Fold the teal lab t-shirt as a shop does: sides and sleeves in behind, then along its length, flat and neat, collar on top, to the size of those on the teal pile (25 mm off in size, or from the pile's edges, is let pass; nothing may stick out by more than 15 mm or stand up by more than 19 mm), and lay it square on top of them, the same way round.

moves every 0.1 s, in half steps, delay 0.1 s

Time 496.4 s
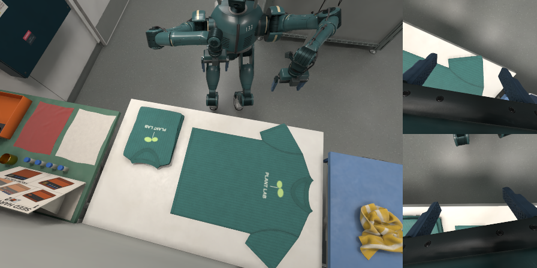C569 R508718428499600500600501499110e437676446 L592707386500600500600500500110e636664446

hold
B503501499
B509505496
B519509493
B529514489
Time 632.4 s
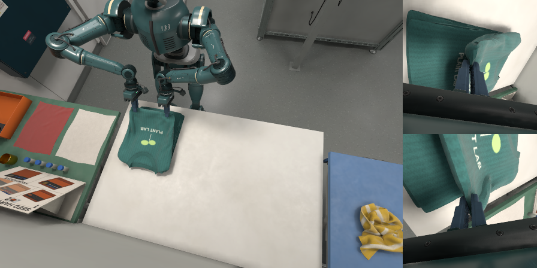C569 R397735379489585449482448416007e337655419 L442735369489586449481448416005e515657378

R502504506 L502506506498500501500
R503510510 L503512510e496502498
R504516515498502501500 L504516515
R504518518 L502516516
R505520519 L504520518499500498500
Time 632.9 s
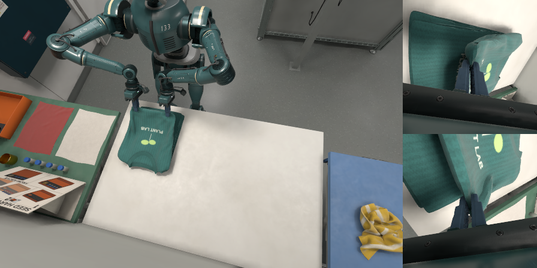C569 R398737381488585449481447417007e339657418 L443738371489585449482447417005e514659378

R504520518499500498500e503510495 L505520519497500500500
R502522519497500500500 L503522520
R503524520 L503524520497502500500
R505526519497500500500 L504524518497502500500
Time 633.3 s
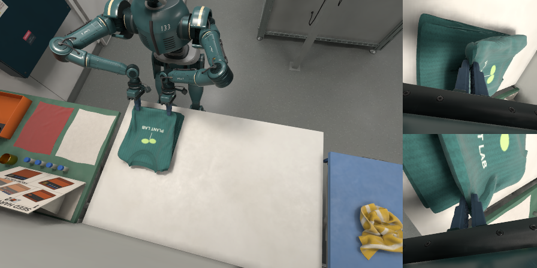C569 R399741385489584448482446418007e339659416 L444741375489584448482446417005e512662377

R505526519496500501500 L505526519496500501500
R505526519496500501500 L505526519496500501500
R504526518496500501500 L504526518496500501500
R504526518496500501500 L502526516494500502500
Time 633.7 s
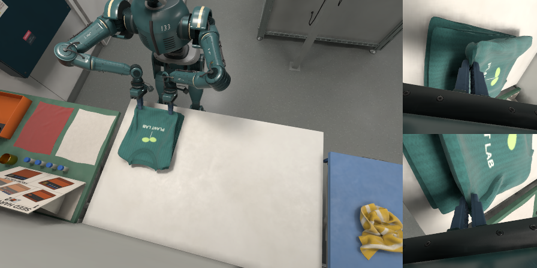C569 R400746389488583445482444419007e341664414 L444747379488583445482444419005e510667376

R504526518494500502500 L504526518494500502500
R502524516494502502500 L505524516494500499500
R502524516496502501500 L504524515494500499500
R503522513496500501500 L503522513496500501500e483516498
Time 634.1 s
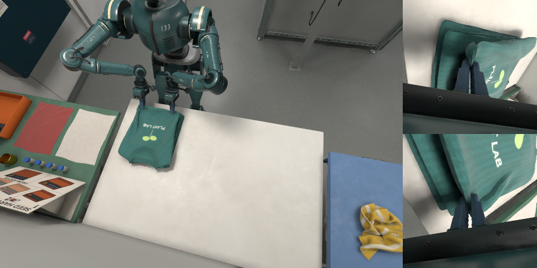C569 R400752392487580442483440422007e344670412 L445752382487580442483441421005e507673375

R504522512496500501500 L501520512496502501500e484516500
R503520510496500501500 L503518510496502501500
R502518509497500500500 L502518509
R501510507 L502510506
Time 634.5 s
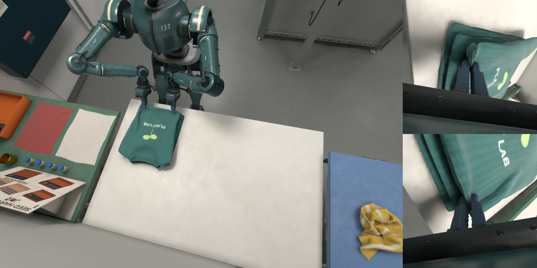C569 R401756395486578439483438424007e346676411 L446757385486578439483438424005e504677375

L501504502499500498500
R500502503500500500500
L500502500500500500500
hold
